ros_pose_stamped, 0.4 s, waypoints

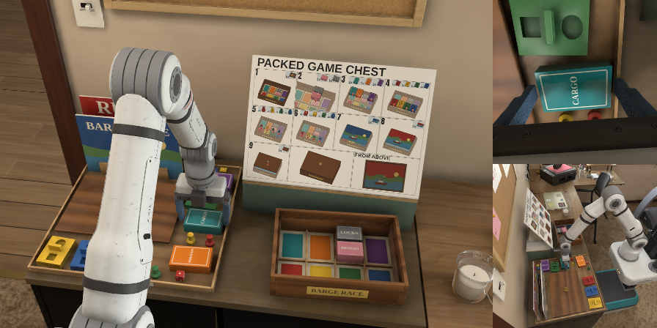R 546 -32 34, 0 0 -100, 0 -100 0, 101. Base. Camera -395 -282 1007, 76 12 -64, 15 -99 0
pose: {position: {x: 0.5463, y: -0.0323, z: 0.0341}, orientation: {x: 1.000, y: -0.001, z: 0.002, w: 0.001}}
gripper: {position: 0.1006}
base: {forward: 0.0000, left: 0.0000, turn_left: 0.000}

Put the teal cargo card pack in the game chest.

pose: {position: {x: 0.5463, y: -0.0323, z: 0.0381}, orientation: {x: 1.000, y: -0.001, z: 0.002, w: 0.001}}
gripper: {position: 0.0808}
base: {forward: 0.0000, left: 0.0001, turn_left: 0.000}
